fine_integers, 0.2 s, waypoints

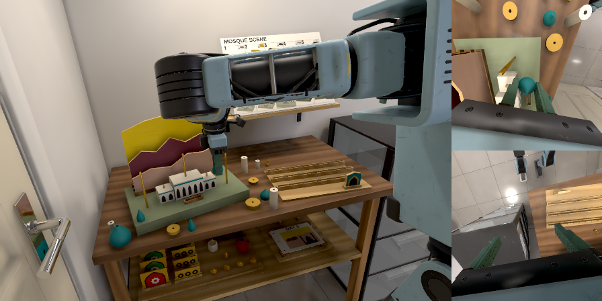R 340 -131 279, 0 0 -100, 0 100 0, 110. L 383 470 121, 0 0 -100, -100 7 0, 32. Base. Camera -337 633 513, 88 -23 -41, -28 -96 -5
34004,-13142,27901,14,31410,-13,11000,38268,46953,12092,21355,-23007,16,3206,0,0,0

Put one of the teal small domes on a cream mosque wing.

34083,-13202,27898,12,31414,-11,11000,41614,49007,12192,21282,-23115,48,0,8,3,0
